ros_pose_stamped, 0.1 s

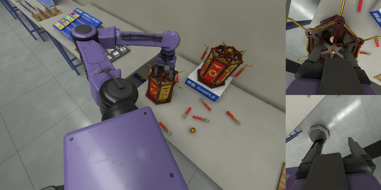R 330 -420 354, 0 0 -100, 0 -100 0, 94. L 353 464 201, 0 0 -100, 79 -62 0, 71. Base. Head 69 57. Camera 75 65 713, 19 50 -84, 93 -36 0
right_pose: {position: {x: 0.3300, y: -0.4195, z: 0.3539}, orientation: {x: -1.000, y: -0.001, z: -0.001, w: 0.001}}
right_gripper: {position: 0.0940}
left_pose: {position: {x: 0.3527, y: 0.4643, z: 0.2011}, orientation: {x: 0.899, y: 0.437, z: 0.000, w: 0.001}}
left_gripper: {position: 0.0708}
base: {forward: 0.0000, left: 0.0000, turn_left: 0.000}
head: {pan: 1.207, tilt: 1.001}

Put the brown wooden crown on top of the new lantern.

right_pose: {position: {x: 0.3299, y: -0.4198, z: 0.3538}, orientation: {x: -1.000, y: -0.001, z: -0.001, w: 0.001}}
left_pose: {position: {x: 0.3526, y: 0.4643, z: 0.1986}, orientation: {x: 0.899, y: 0.437, z: 0.001, w: 0.001}}
left_gripper: {position: 0.0313}
